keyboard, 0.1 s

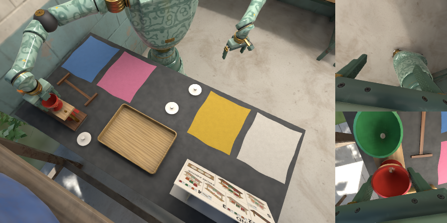R -576 827 404, 1 100 -1, 49 1 87, 76. L 372 949 775, 0 100 0, -93 0 -36, 110. Base. Camera 1035, -2 92 39, 100 2 0

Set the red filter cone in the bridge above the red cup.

R> f1 x3
